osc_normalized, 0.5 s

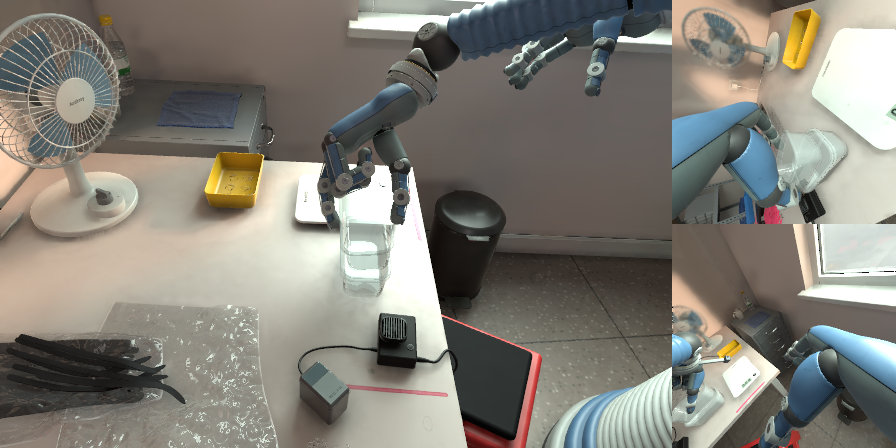R 673 -17 278, 0 73 -68, 96 -20 -21, 154, tips 26 -17 196, 37 167 199, 7 168 200, -22 168 194. L 740 458 136, -56 42 -71, -70 -70 14, 57, tips 27 -17 198, 26 -129 200, 11 -71 104, -19 -68 92. Camera 341 956 672, 51 -55 -66, -70 -71 5

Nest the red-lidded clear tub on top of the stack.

[0.000, 0.002, 0.000, 0.000, 0.000, 0.000, -1.00, 0.000, 0.000, 0.000, 0.000, 0.000, 0.000, 0.000, 0.000, 0.000, 0.000, 0.000, 0.000, -0.011, -0.006, -0.049, 0.130, -0.057, 0.001, 0.46, 0.000, 0.000, 0.000, 0.000, 0.000, 0.000, 0.000, 0.000, 0.000, 0.000, 0.000, 0.000]
